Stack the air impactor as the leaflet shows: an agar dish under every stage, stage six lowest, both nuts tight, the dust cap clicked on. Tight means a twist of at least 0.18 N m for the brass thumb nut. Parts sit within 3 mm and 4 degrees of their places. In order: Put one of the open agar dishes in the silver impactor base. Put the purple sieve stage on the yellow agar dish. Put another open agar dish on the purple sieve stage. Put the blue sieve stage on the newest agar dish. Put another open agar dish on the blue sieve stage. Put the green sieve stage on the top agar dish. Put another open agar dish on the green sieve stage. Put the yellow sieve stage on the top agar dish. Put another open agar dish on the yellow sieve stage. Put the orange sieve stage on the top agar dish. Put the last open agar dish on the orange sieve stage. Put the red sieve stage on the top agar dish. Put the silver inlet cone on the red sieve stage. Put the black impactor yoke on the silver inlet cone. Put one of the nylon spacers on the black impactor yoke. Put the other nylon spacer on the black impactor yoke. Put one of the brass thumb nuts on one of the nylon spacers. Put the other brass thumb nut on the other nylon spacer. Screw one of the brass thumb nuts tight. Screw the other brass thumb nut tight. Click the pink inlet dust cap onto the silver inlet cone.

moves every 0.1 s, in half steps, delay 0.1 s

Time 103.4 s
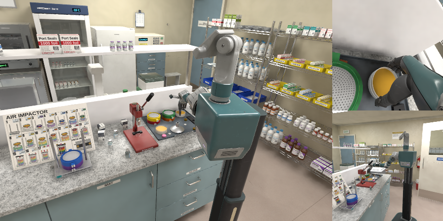C527 R533688621500600500504500600084t515497624i521595625m504596625r488596621l472595607e568634520

R500502497t500502500i500499500m500499500r500495500l500497501
Rt500509501i500496500m500499500r500496500l500499500
Rt500515502i500493501m500497500
Rt500517502i500492501
R499498496t500518501i499490501m501493500r500498500l499502499
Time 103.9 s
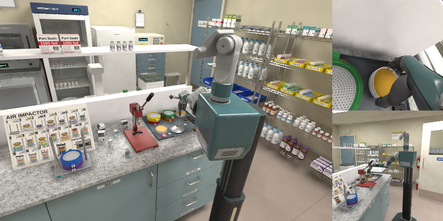C527 R533688621500600500504500600080t515499625i521594625m504595625r488591621l473588609e568635520

R499488496r500497500l499502500
R500478497
R497472497m500493500
R497472497
R499482496
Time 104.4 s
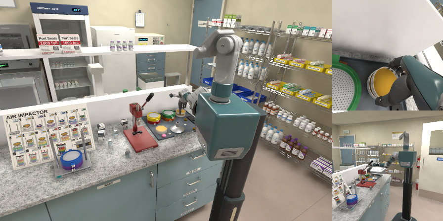C527 R533683621500600500504500600079t515500625i521593626m504595625r487590621l472590609e570633520

hold
hold
R499498499
hold
R497496497
R497486492
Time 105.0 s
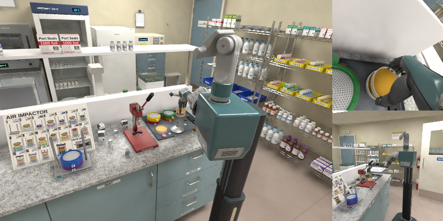C527 R533683621500600500504500600079t515500625i521593626m503595625r487590621l472590609e570633520

R494474483500498500500
R485462461500494500500
R476456432500492500500e538506478
R463460403500488500500e546512467
R457470383500484500500
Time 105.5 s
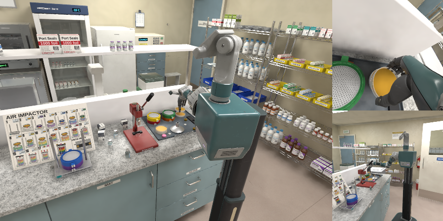C527 R530674611500600500500500600079t515500625i521593626m503595625r487590621l472590609e579635515

R451480375500482500500
R450486373497484500500
R447490373497484500500
R447492373497484500500e519514469
R444496374497484500500
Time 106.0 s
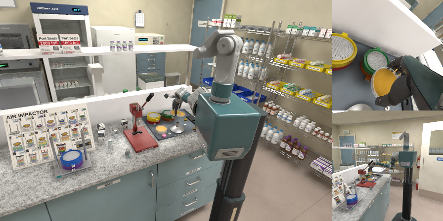C527 R519670582500600501487499599079t515500625i521593626m503595625r487590621l472590609e586640504

R443498375497484500500
R439500376499486499500
R437504378499486499500
R435506378497488500500e477520498
R433508379497488500500e468520505
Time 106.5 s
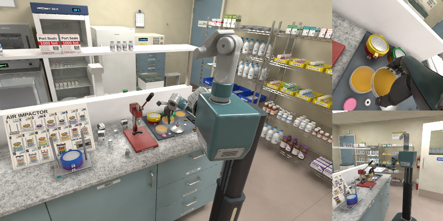C527 R502670546500600501473499596079t515500625i521593626m503595625r487590621l472590609e585646498

R430508382499488499500e455524509
R426508384500486500500e442528511
R423508387500486500500e431528514
R421508389497484500500t499516500e418528515
R418506392497480500500
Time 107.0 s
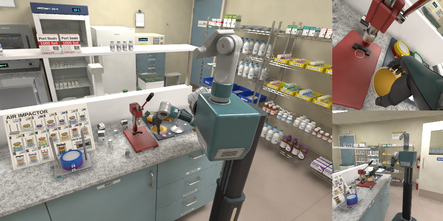C527 R484672516500600501462499592079t515500625i521593626m503595625r487590621l472590609e569653501

R416506394499478499500
R412504398500476500500
R408502400499474501500
R407500404497472500500e391516486
R404498407497470500500
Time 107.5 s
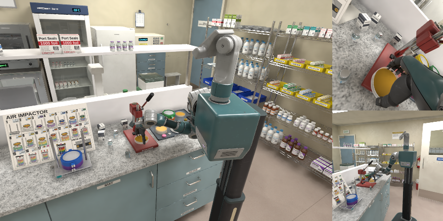C527 R460673489500600501443499582079t515499624i521593626m503594625r487590621l472590609e541660499

R402496408499472501500
R404494407499474501500
R407492404499478501500
R408488402499482501500
R412484401499488501500
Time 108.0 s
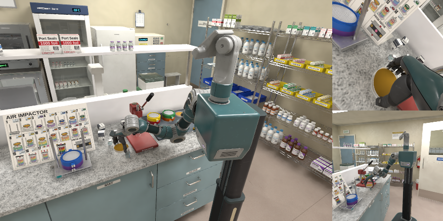C527 R434672465500600501426500568079t515499624i521593626m503594625r487590621l472590609e513661486

R414482399499492501500e407482426
R416478397
R418476398499500501500
R417474402499502501500
R412474412499504501500
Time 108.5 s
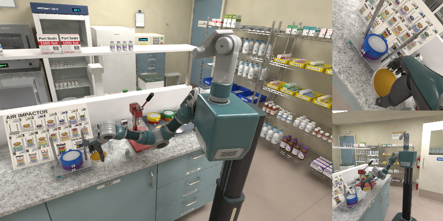C527 R411667439500600501424500565079t515499624i521593626m503594625r487590621l472590609e489654464

R410476438499506501500
R409482470
R417490520499504501500
R427500560t500515501
R442508583
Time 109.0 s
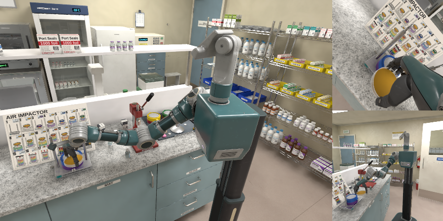C527 R387662432501600501426500568079t515499624i521593626m503594625r487590621l472590609e474640453

R454514581e484478537
R467520566t501516501
R475522548
R488520527
R496514513
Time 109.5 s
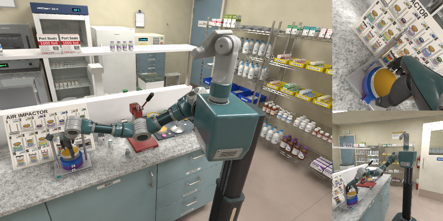C527 R376667449500600500426500568080t515499624i521593626m503594625r487590621l472590609e472636460

R501508504
hold
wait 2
Rt500517501r500498500
hold
R507498498
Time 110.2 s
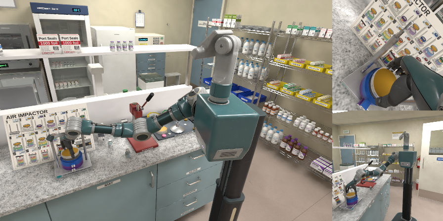C527 R375668450500600500426500568079t515499624i521593626m503594625r487589621l472590609e472637460

hold
hold
hold
R503500500
R501504499
R501508499
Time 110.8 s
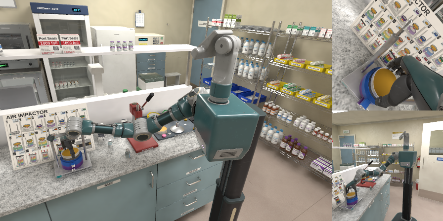C527 R376669451500600500426500568079t515499624i521593626m503594625r487589621l472590609e473637460

R501508499
R501508499
R503506497
R504506499
R504506499
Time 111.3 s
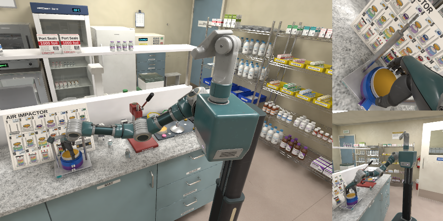C527 R375671450500600500426500568079t515499624i521593626m503594625r487589621l472590609e473638460

R503506500
R501506499
R503506497t499517501
R503498497
hold
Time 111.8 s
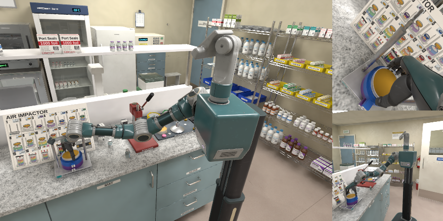C527 R375673451500600500426500568079t515499624i521593626m503594625r487589621l472590609e473638460

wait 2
R504498499
hold
Rt499515501i500492500m500495500r501498500
Rt500507500i500496500m500498500r500499500
Rt500499500i500501500m500501500r500501500
Rl500501500
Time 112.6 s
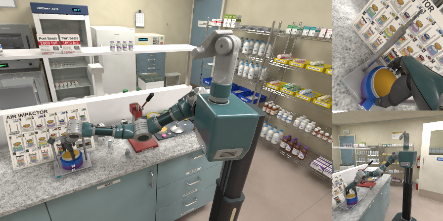C527 R375672451500600500426500568080t514498624i521593625m503594625r487590621l472590609e473638460

Rt500499500i500502500m500502500r500502500l500502499
Rt500499500i500502500m500502500r500503500l500503499
Rt500496500i500504500m500504500r500504500l500504498
Rt500491499i500506500m500510500r500514500l500510496
Rt500487496i500514496m501514497r500519497l500514493
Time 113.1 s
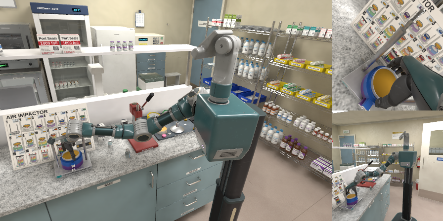C527 R375673451500600500426500568089t514494624i521598625m503598625r487594621l473592608e473638460

Rt500485493i500517492m501515494r500517496l500517490
Rt501484491i500515492m501517490r500519490l499517488
Rt498484490i500512491m500515489r501512492l498516487
Rt499490493i500512491m500511492
Rt500495496i500509494r500507495
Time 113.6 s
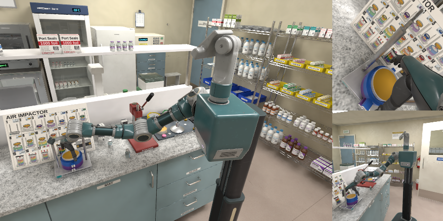C527 R375673451500600500426500568096t515473615i521617617m504621616r487620613l473612597e473638460

Rt501498498l499504496
Rl499504496
Rr500501499l499504496
R504488496
R506474494
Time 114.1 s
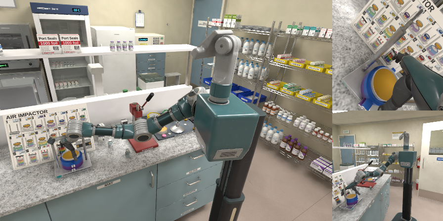C527 R375672451500600500426500568096t515468610i521626611m504626612r487627608l470621588e473638460

R515458476
R529446453
R547450423
R561466400500498500500
R578482408501490499500
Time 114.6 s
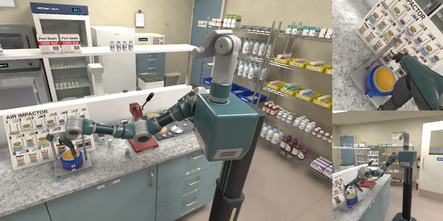C527 R381662441500600500426500568096t515468610i521626611m504626612r488627608l470622587e473639457

R591486435501478499500
R603486486499464499500e549552550
R612484534499450499500e562552594
R613484571500442497500e572542618
R606484586500442497500e578528626
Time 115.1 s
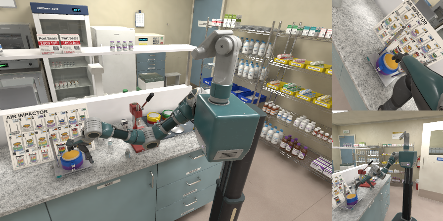C527 R405658431499600500412499547096t515468610i521626611m504626612r488627608l470622587e485651464

R600488592499446499500
R600496595499452499500
R602504593500458497500
R603512592500466497500
R605520590500472500500
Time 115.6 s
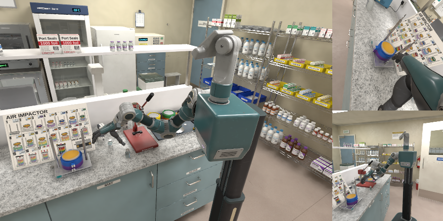C527 R434656457500600500400500500096t515468610i521626611m504626612r488627608l470622587e517654501

R603526589500478500500e655482567
R603530586500484500500e659484537
R602536585500490497500e661484512
R599538588e657482491
R596536591501500499500
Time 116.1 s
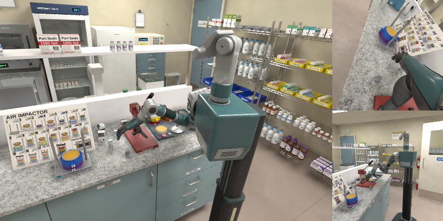C527 R459663478500600500401500484096t515468610i521626611m504626612r488627608l470622587e551651510

R590534596501506499500
R586530603501512499500
R579524608501518499500
R572518612501522499500
R563512616501528499500
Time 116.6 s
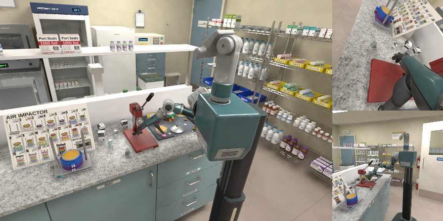C527 R484672508501600500400501493096t515468610i521626611m504626612r488627608l470622587e588643500

R554506622501536499500
R548500625501536499500
R543496625501534499500
R539492627501528499500
R534490628501522499500
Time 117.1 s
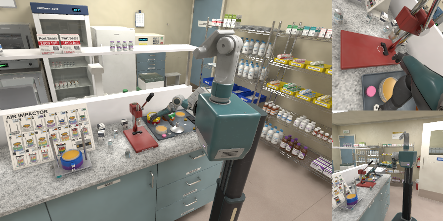C527 R497673538501600499402501520096t515468610i521626611m504626612r488627608l470622587e592640498

R532488628503518500500
R529486628503512500500
R526484628501508499500
R522486627
R519496616
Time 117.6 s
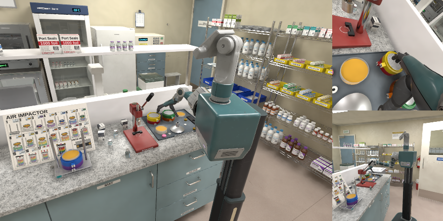C527 R507669577502600499406502534096t515468610i521626611m504626612r488627608l470622587e583633513

R517508600503502500500
R512522576
R509532551
R503534525
R500526508
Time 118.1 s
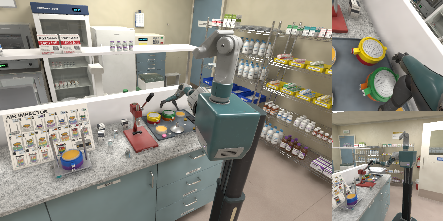C527 R510673598501600499406502535096t515468610i521626611m504626612r488627608l470622587e574629521

R499514499
hold
hold
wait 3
R496498496
R494498497
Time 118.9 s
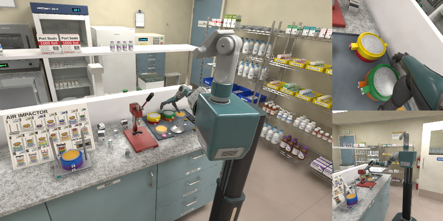C527 R511677600502600500406502535096t515468610i521626611m504626612r488627608l470622587e572630521

hold
R497500497
R499500496
hold
R499504496
